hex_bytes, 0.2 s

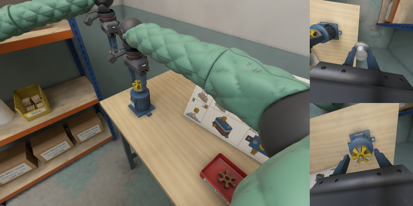R -80 369 522, 0 100 0, -62 0 79, 73. L -199 284 684, 0 100 0, -51 0 86, 33. Camera 520, -2 68 73, 100 2 0

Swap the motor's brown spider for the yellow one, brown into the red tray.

7FC7F3714802807801511800800800800800800FFF
